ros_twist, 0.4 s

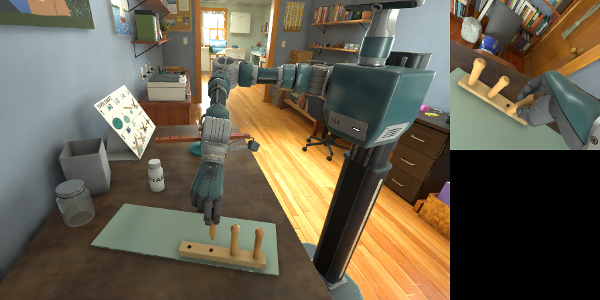R 553 51 904, 4 5 -100, 50 86 6, 11, tips 16 35 124, 24 60 125, 6 61 125, -10 40 60, -21 41 55. Base. Camera 712 452 1318, -37 -81 -46, -91 40 3

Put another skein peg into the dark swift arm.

twist: {linear: {x: -0.116, y: -0.185, z: 0.031}, angular: {x: 0.00, y: 0.00, z: 0.00}}
gripper: {position: 0.000}
thumb: {thumb_x: 0.000, thumb_y: 0.010, thumb_z: -0.003}
index: {index_x: -0.001, index_y: -0.005, index_z: 0.000}
middle: {middle_x: 0.000, middle_y: -0.007, middle_z: -0.003}
ring: {ring_x: 0.000, ring_y: 0.001, ring_z: -0.003}
little: {little_x: -0.002, little_y: 0.002, little_z: -0.006}
cmd_vel: {linear: {x: 0.000, y: 0.000}, angular: {z: 0.000}}
